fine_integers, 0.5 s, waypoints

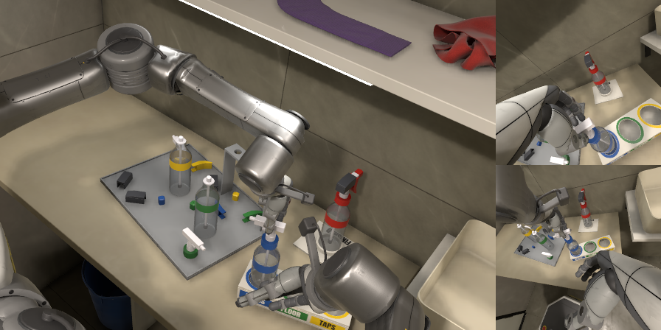R 433 -268 288, -51 59 -62, 82 13 -55, 72, tips 11 7 134, 25 95 135, 7 95 135, -12 95 131. L 613 -122 227, -6 -4 -100, -86 -50 7, 23, tips 15 -30 134, 26 -69 135, 7 -69 135, -11 -47 61. Base. Camera 29 -606 976, 55 55 -63, 75 -65 10
43277,-26781,28780,-16374,-15330,-376,7189,1142,675,13381,2497,9496,13547,666,9471,13501,-1176,9495,13094,61341,-12167,22664,26692,-15307,-420,2266,1524,-3029,13399,2589,-6913,13510,690,-6917,13523,-1064,-4651,6102,0,0,0

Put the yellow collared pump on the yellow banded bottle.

43268,-26783,28786,-16374,-15332,-382,7218,1114,703,13380,2482,9549,13557,663,9486,13502,-1172,9464,13118,61391,-12174,23282,26692,-15308,-415,3109,1459,-2724,13387,2594,-7390,13519,690,-7387,13532,-1061,-4398,7025,-9,0,0
